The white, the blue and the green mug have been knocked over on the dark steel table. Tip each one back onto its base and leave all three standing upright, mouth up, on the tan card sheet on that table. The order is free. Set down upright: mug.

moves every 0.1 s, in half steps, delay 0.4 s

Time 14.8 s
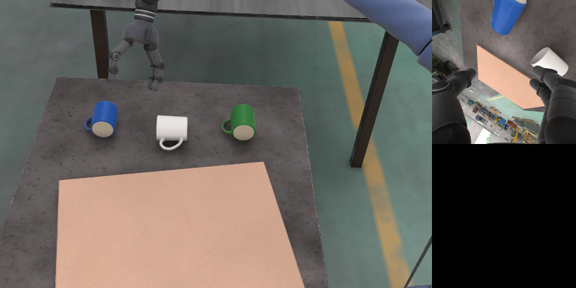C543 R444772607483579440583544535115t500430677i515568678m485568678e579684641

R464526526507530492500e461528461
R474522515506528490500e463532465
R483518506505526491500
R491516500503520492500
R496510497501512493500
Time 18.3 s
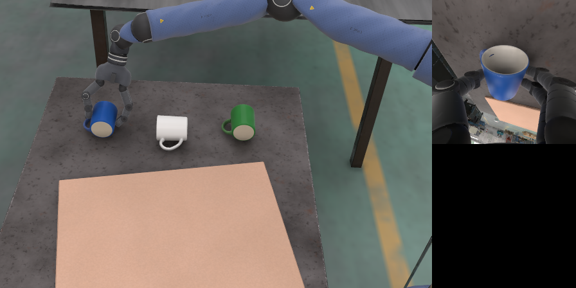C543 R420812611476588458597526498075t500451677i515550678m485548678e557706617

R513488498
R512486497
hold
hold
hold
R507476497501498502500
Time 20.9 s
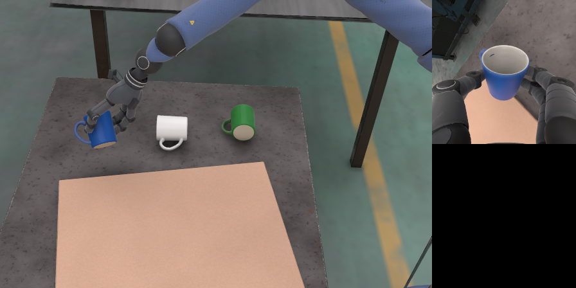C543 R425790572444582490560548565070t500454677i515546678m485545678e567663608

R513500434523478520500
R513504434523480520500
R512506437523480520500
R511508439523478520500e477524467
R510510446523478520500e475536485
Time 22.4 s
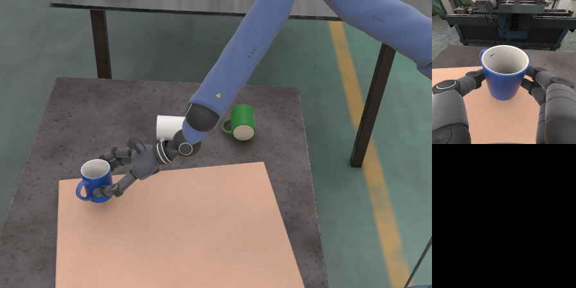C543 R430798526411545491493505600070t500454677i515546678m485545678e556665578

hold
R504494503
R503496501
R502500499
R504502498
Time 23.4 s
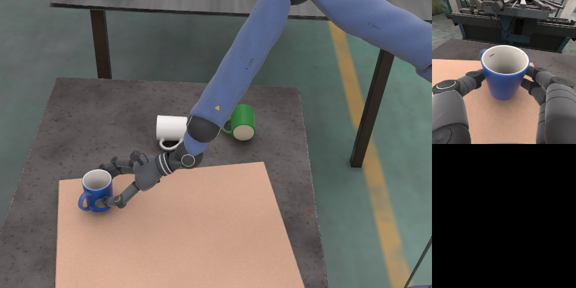C543 R430804524410542489488500599070t500454677i515546678m485545678e553669575

R504502498
R504502498
R503494501
R503494501
hold
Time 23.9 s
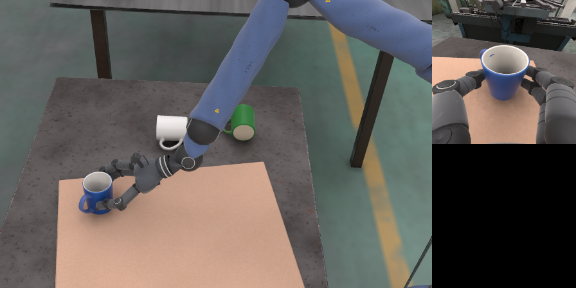C543 R430806524410542489488500599070t500454677i515546678m485545678e553671575

hold
hold
hold
Rt500524495i500481497m500478496
R504494500t500508499i500494499m500492499
Rt500499500i500501500m500501500
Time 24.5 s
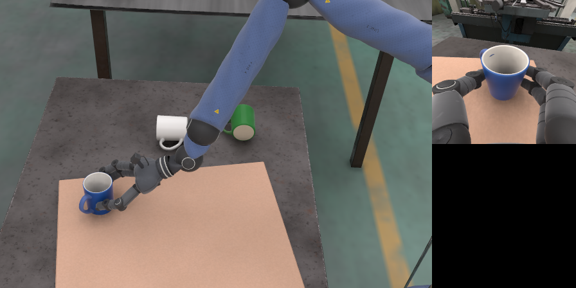C543 R430807524410542489488500599071t500453677i515546678m485546678e552671575

Rt500498500i500502500m500502500
Rt500497500i500503500m500503500
Rt500497500i500504500m500504500
Rt500488500i500512500m500511500
Rt500482500i500518500m500518500
R502498499t500484500m500516500
R500498500
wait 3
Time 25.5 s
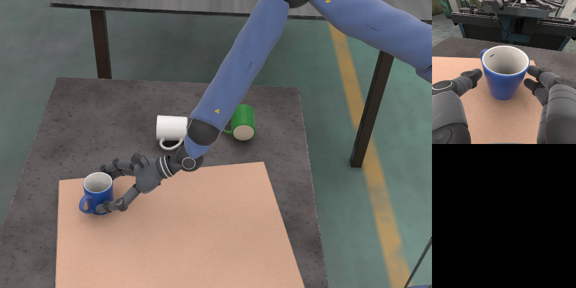C543 R430807524410542489488500599090t500443677i515556678m485555679e552671575

hold
R514486502
R529474506
R542460513
R548452521499500498500e524462526
R551448533500502491500e534442519
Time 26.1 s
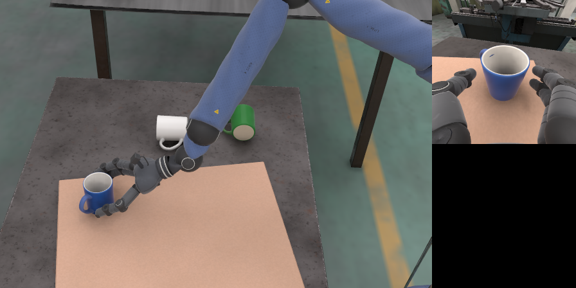C543 R430807524410542489488500599114t500431677i515568678m485568679e552671574

R550446545502502481500e543432526
R542448551504504471500
R536454556505506464500e547452553
R530460559504506462500e543464553
R529464564503504461500e537468540
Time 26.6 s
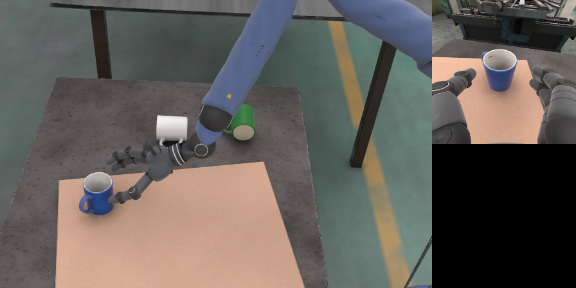C543 R439799528411543489488501599115t500431677i515568678m485568679e559660581

R523466567503504461500e531484550
R519468568506506462500e522500551
R519474571506506462500e512502530
R517476572504506462500e506494504
R515478573503504461500
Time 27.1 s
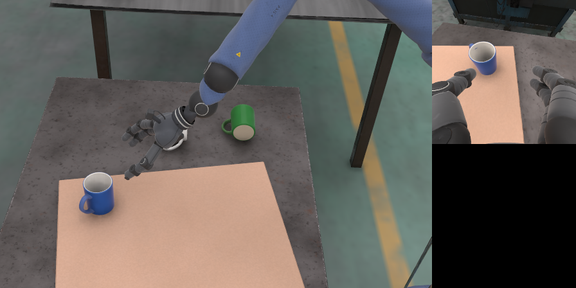C543 R450788544428569493491501600115t500431677i515568678m485568679e573645593

R513480574505504460500
R510484573506504462500
R508490572504506462500
R507494570504506462500
R508496567504504462500
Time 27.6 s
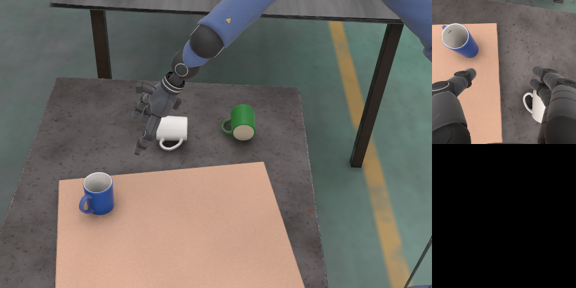C543 R454782563454589498495500600115t500431677i515568678m485568679e578642601

R508498563504504462500
R508502558504504462500
R509506551506504462500
R508510545505504464500
R507512537503504465500
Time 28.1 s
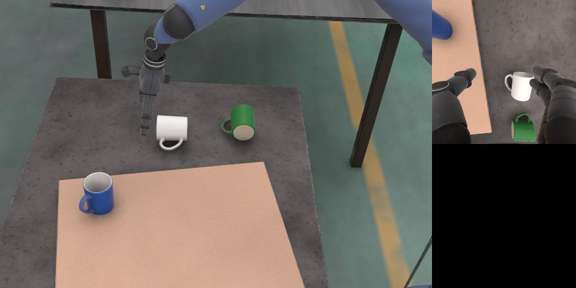C543 R457781582487599502499498600115t500431677i515568678m485568679e573644593

R508514531504504467500
R510514522505504469500
R511514514503502474500
R509514509501502479500
R510514506502502486500
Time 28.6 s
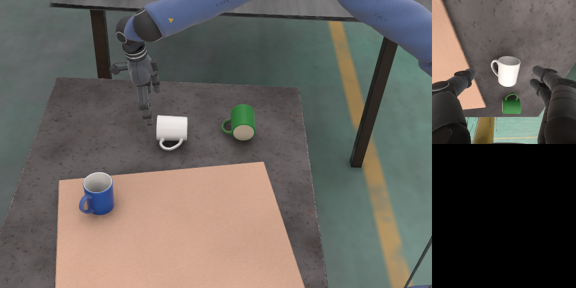C543 R459784595520598505501495600115t500431677i515568678m485568679e559658576

R509508505502500490500
R507500501
hold
hold
R510512497t500504500i500499500
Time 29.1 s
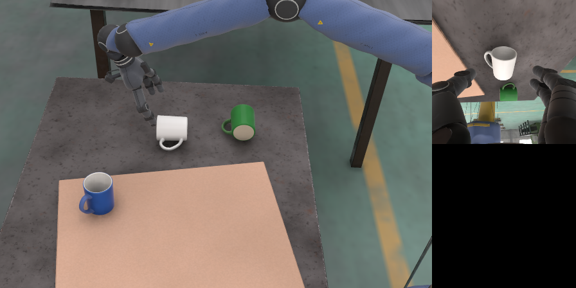C543 R461789599541591507502492600115t500431677i515568678m485568679e549676564

R515530495t500507500i500495500m500496500
R523546498501498502500
R529554501t500503500i500495500
R532556502i500495500m500496500
R530552503498500501500i500495500m500496500
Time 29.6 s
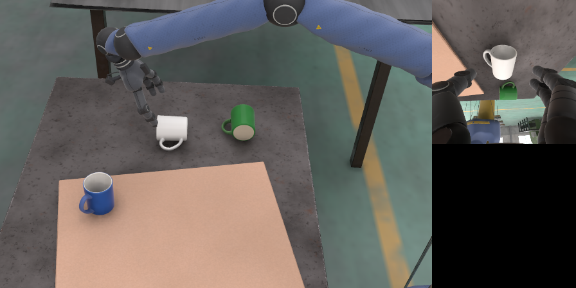C543 R462790599542590507501491600114t500431677i515568678m485568679e549677563

R526542503t500502500i500495500m500496500
R523534502t500503500i500495500m500496500
R519526502t500503500i500495500m500496500
R516520501t500503500i500495500m500496500
R509510500t500503500i500495500m500496500
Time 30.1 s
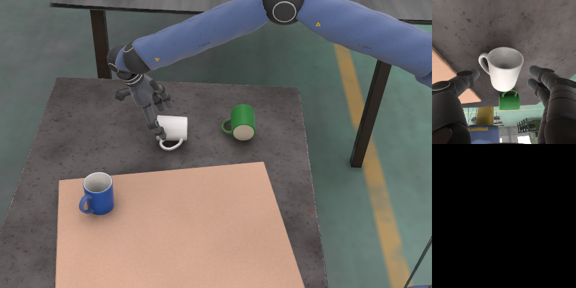C543 R468805600542590508500491600102t500437677i515560678m485562678e549678567

Rt500503500i500495500m500496500
Rt500503500i500495500m500496500
Rt500504500i500495500m500495500
Rt500504500i500499500m500495500
Rt500505500m500495500
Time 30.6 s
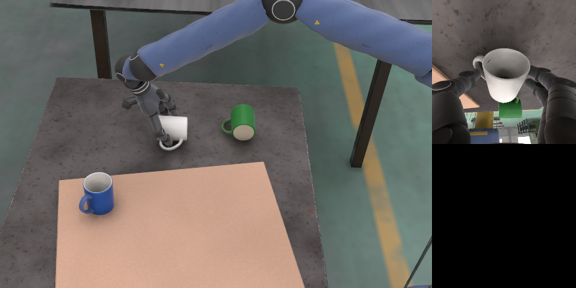C543 R472813600542590508500491600091t500441677i515553678m485556678e549679570

Rt500505500i500501500m500495500
Rt500505500m500495500
Rt500505500m500500499
Rt500505500
Ri500496500m500496500
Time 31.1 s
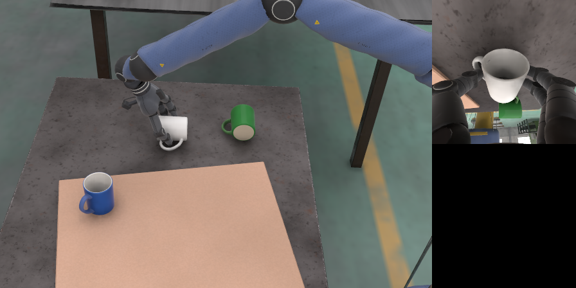C543 R472813600542590508500491600080t500447677i515549678m485550678e549679570

Rt500516497i500487498m500485498
R504486498t500527494i500478497m500476497
R504470494499500503500t500530492i500476496m500474495
R506456484500498509500t500532492i500475496m500473495
R507448472497496517500m500473495e522454527
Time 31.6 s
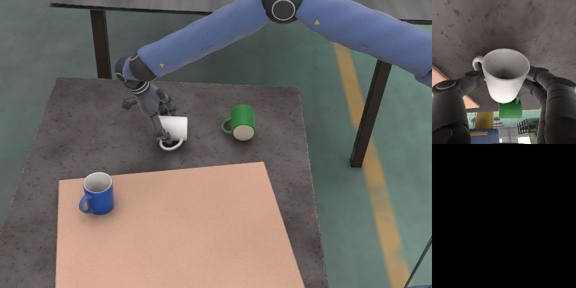C543 R472813600542590508500491600073t500453677i515548678m485548678e549679570

R507450463495496522500
R508458461494496525500
R507464454495496527500
R507466446496496529500
R506466435494494529500
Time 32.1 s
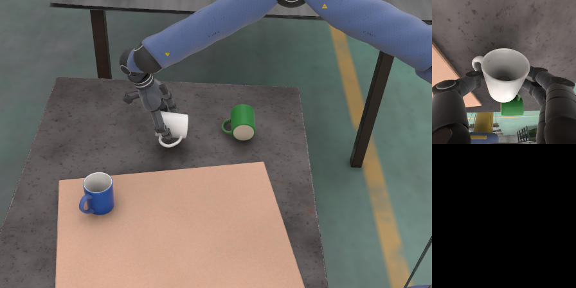C543 R472805596534594507499493600070t500454676i515546678m485546678e553669573

R508466425493494532500
R510468415494494534500
R512472405493494537500
R511474397491494537500
R510478395490494536500
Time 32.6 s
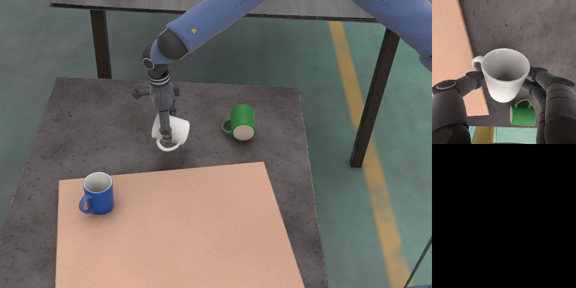C543 R472797581508600503496497600070t500454676i515546678m485546678e566651588

R508482392492494535500
R510488391493494537500
R510492391491494537500
R511496393491494537500
R510500395493494537500
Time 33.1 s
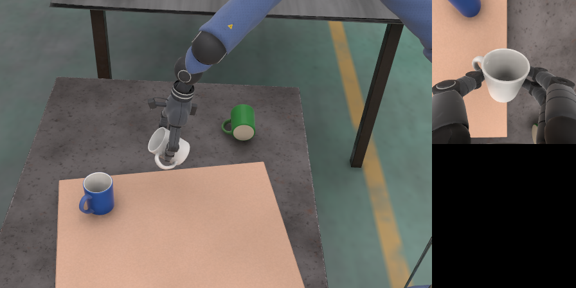C543 R473791558478597497491501600070t500454676i515546678m485546678e577641598

R509504398493492537500
R509508403491492537500e459556502
R509514409491492537500e452570507
R508518421491494537500e450564484
R507520426493494537500
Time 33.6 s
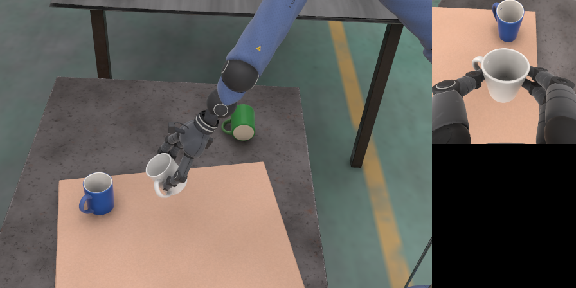C543 R474790526444582489485502599070t500454676i515546678m485546678e576641594

R507524437492492535500
R506528448493492532500
R505530464493494528500
R505530473496496520500
R506532484497498512500
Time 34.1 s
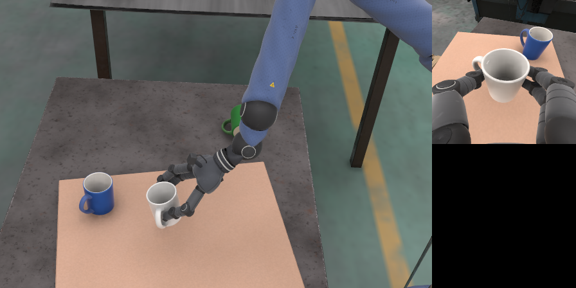C543 R475793505423561481479503598070t500454676i515546678m485546678e566652587

R505526491
R503512496
hold
hold
hold
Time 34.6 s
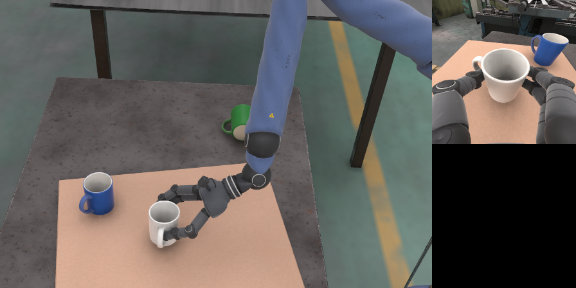C543 R476802495413542476474502597070t500454676i515546678m485546678e557664579

R503500501502500499500
R503504501503500496500
R502504499504500494500
R504504498504500494500
R504504500
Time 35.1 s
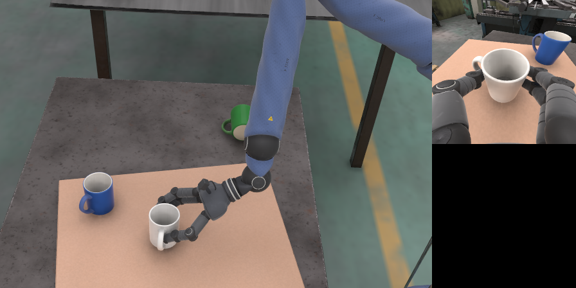C543 R476803494413542476474502597070t500454676i515546678m485546678e556665578

R504504500
R503494501
R503494501
hold
hold
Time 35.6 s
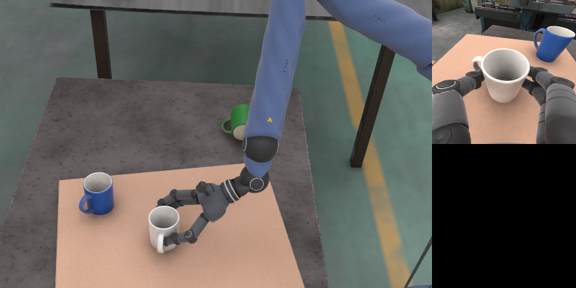C543 R476805494414546477474500597070t500454676i515546678m485546678e555666577

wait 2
Rt500530492m500474495
Rt500515498i500489499m500487499
R506494499t500499500i500500501m500500501
Rt500498500i500501500m500501500
Rt500497500i500502500m500502500
Rt500497500i500503500m500503500
Rt500491500i500508500m500508500
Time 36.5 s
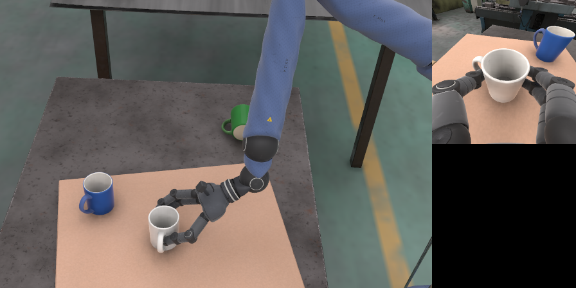C543 R476805495414546477474500597071t500454676i515547678m485547678e556665577

Rt500484500i500516500m500516500
Rt500482500i500517499m500517499
Rt500488500m500512499
R512488506
R523478511i500502500m500502500
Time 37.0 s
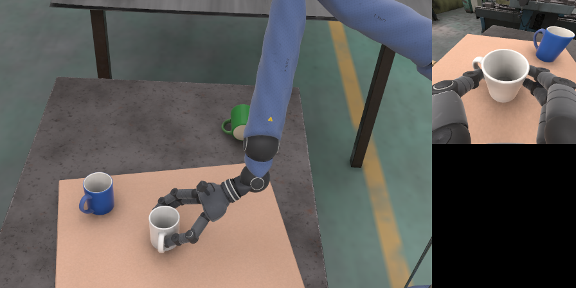C543 R476805494414546477474501597086t500445677i515554679m485554679e556665577

R538464524
R548456535
R556452551496504495500
R560452564491510491500e546454558
R557454572486518485500e551450555
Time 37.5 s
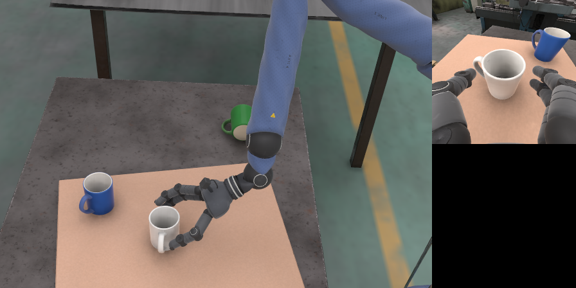C543 R479803496414546477474500597115t500430677i515568678m485568678e557664579

R553460572483522479500e553460563
R547468575482524477500
R544472579482524477500
R543474579483524479500
R543474579483524479500e563468563
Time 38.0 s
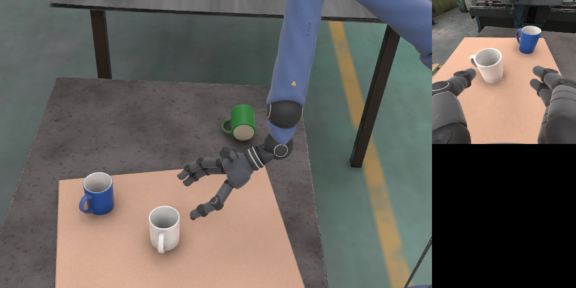C543 R492792510416550479480508598116t500430677i515568678m485568678e568652595

R539476581483524479500e569468560
R538478584483522479500e573470560
R540480587483522479500e578470560
R540480592482522477500e583470558
R540482596481524478500e589474555
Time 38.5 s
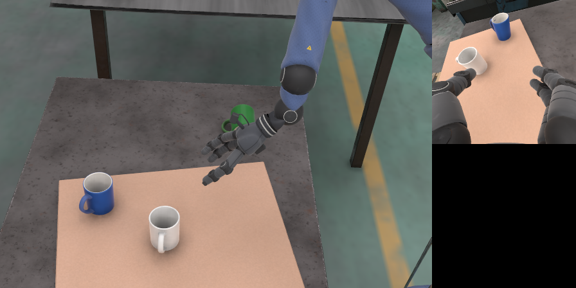C543 R503786531424563485503527596116t500430677i515568678m485568678e585644615

R539484599481524478500e590476552
R540486603482524476500e589478546
R538486602482524476500e585482543
R537488600480524476500e579488540
R536492598480524476500e572492534
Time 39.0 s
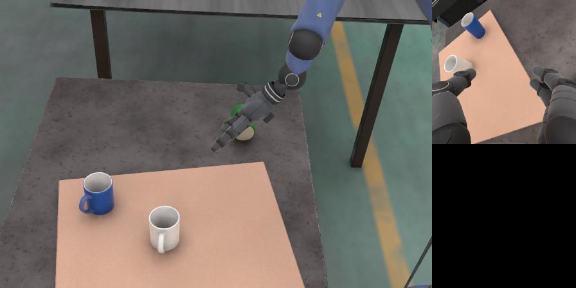C543 R515782558436575487531541586116t500430677i515568678m485568678e607635632

R533494597480524476500
R531496592480524476500
R527498589482524476500
R527500585482524476500
R525502579480524476500
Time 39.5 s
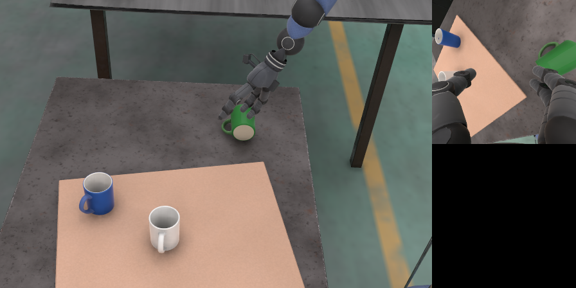C543 R524780585450585484558546567116t500430677i515568678m485568678e631630643

R520504570480524476500
R518508565480522476500
R516510557480522476500
R514512549480524476500
R511514537480524476500
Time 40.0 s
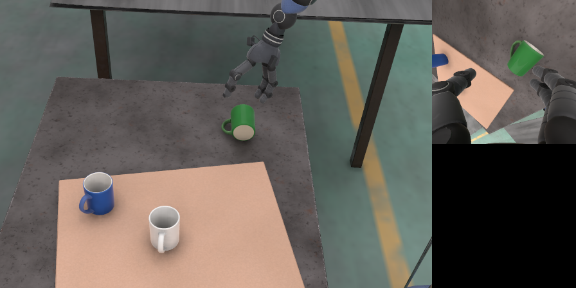C543 R531781608465591477580542543116t500430677i515568678m485568678e645631651

R508514530482522477500
R505514520484518481500
R503514510485516483500
R501512502489514487500
R501510497493510490500
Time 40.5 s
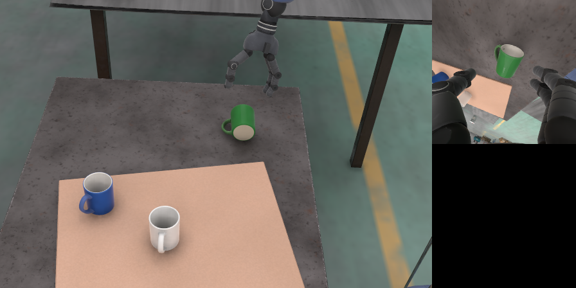C543 R535785621478591465594529517116t500430677i515568678m485568678e647638657

R501506497
hold
hold
hold
hold
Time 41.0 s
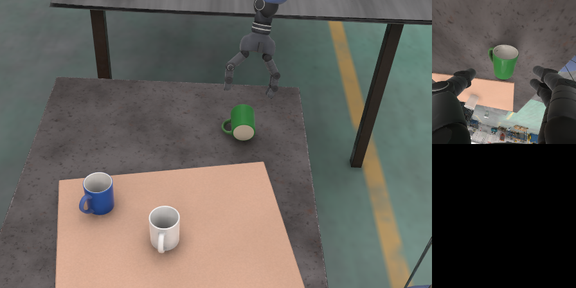C543 R535789623485589458598518503116t500430677i515568678m485568678e644645662

hold
R501498497
hold
R501498497
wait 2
R500510491500502500500t500506500i500495500m500495500
R498526481500504500500
R493544472500506500500i500495500m500495500
R492554469500506500500i500495500m500495500
R492556469i500494500m500495500
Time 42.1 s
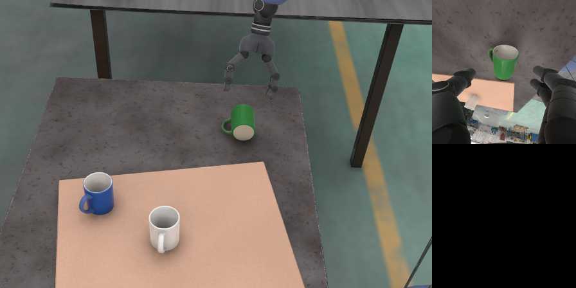C543 R535789623485589458598517502116t500430677i515568678m485568678e644646662

R493552472t500502500i500494500m500495500
R495544476t500503500i500494500m500495500
R495536480t500504500i500495500m500495500
R497528484t500504500i500495500m500495500
R499520489t500504500i500495500m500495500
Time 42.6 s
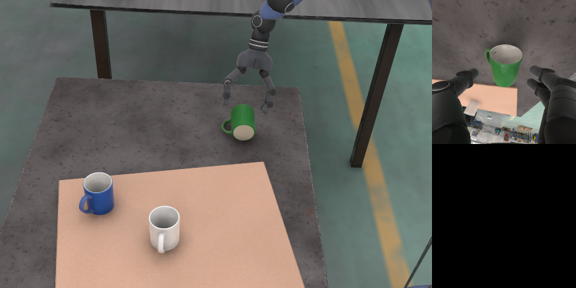C543 R533801616484589458599517498102t500436677i515561678m485561678e637653664

R501508493t500504500i500495500m500495500
Rt500504500i500495500m500495500
Rt500504500i500495500m500495500
Rt500505500i500500501m500495500
Rt500505500i500501500m500495500
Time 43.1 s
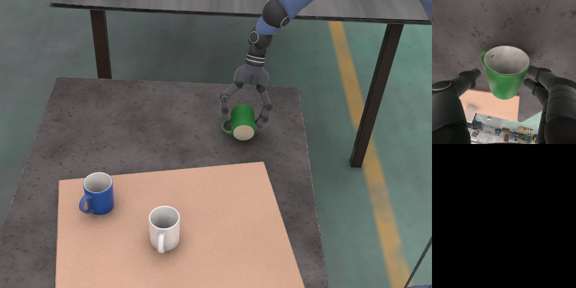C543 R531811612484589458599517498090t500441677i515553678m485554678e630659665

Rt500505500m500499500
Rt500505500m500501500
Rt500505500m500501500
R502498499t500501500
Rt500510498i500491499m500491499
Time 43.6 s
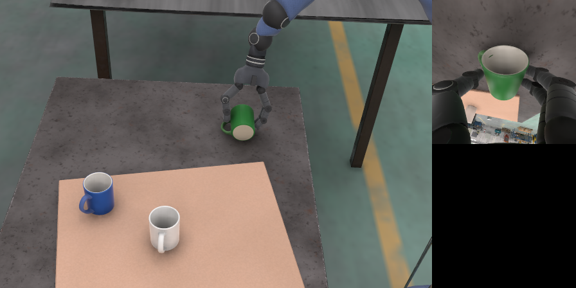C543 R531812611484589458599517498078t500448677i515550678m485548678e630659665

Rt500522496i500482498m500481498
Rt500531492i500476496m500474495
R501488497
R499472494501500502500t500532492i500476496m500473495
R497458488505494506500
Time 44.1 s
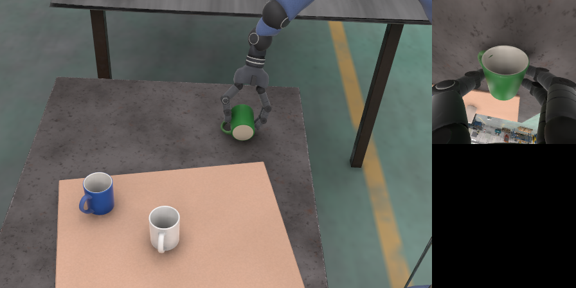C543 R531812611484589458599517498075t500452677i515550678m485549678e630659665

R495454480512488512500
R490456474519484515500
R486460467520482519500
R482466462521480521500
R483468459524478522500
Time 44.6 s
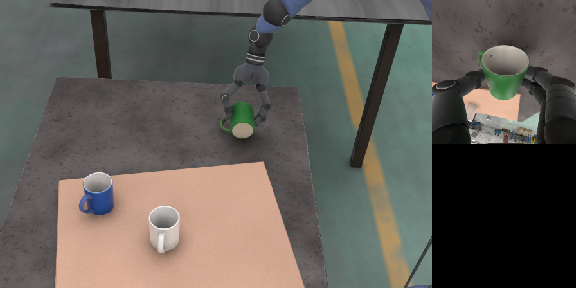C543 R531809611483589458598518499070t500454676i515546678m485546678e631656664

R480470454524478522500
R478472450523480520500
R477476447521480521500
R476478445522478523500
R474480441524478522500
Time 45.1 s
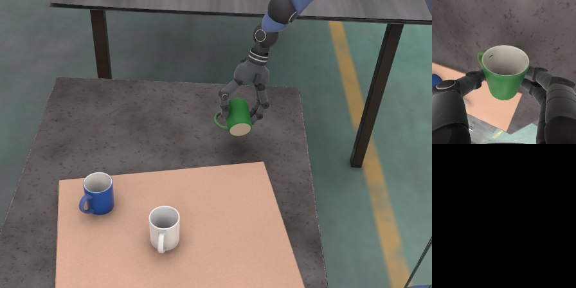C543 R526799603474592471593532519069t500455676i515546678m485546678e630647657

R475482439524478522500
R472484438522480523500
R472486438521480521500
R471488436521478521500
R471492436524478522500
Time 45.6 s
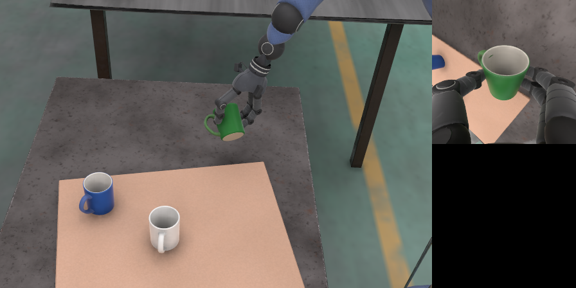C543 R519793588459590486577542548069t500455676i515547678m485547678e621643650

R472494438524480522500
R472496438522480523500
R472498438522478523500e436530469
R473502440522478523500e435534467
R474502441522478523500e438538468
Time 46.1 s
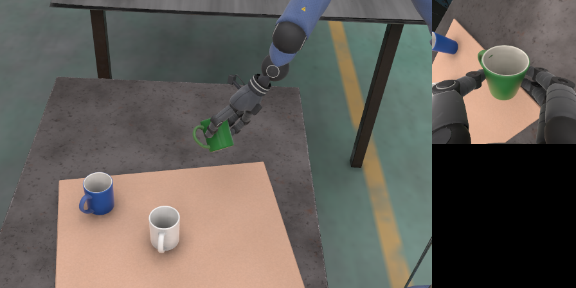C543 R511791573445584494559543568069t500455676i515547678m485547678e607645641

R476506445522478523500e442542472
R478508449522478523500
R478510450522478523500
R480512454522478523500
R482514458522478523500
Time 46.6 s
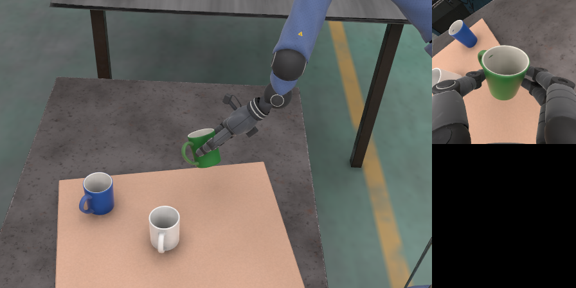C543 R501791555429570499533534588069t500455676i515547678m485547678e590652631

R484516463521480521500e464548489
R487518468520480519500e471540490
R491520473518482518500e474538492
R494522478515484517500e477528489
R497522484511488513500
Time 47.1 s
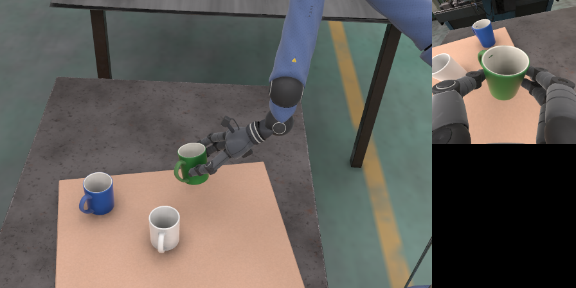C543 R494795542417555497508518598069t500455676i515547678m485547678e577663624

R499524489505492506500
R501518493
hold
hold
hold
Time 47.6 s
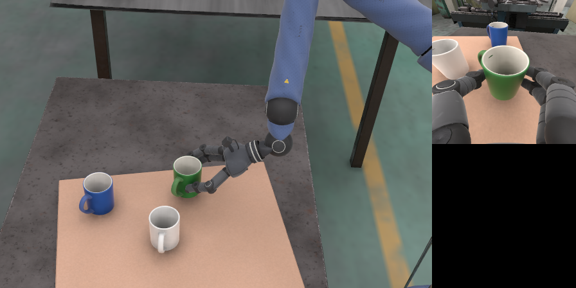C543 R491801535410543493493502600069t500455676i515546678m485547678e569672619

hold
hold
hold
hold
R504496500
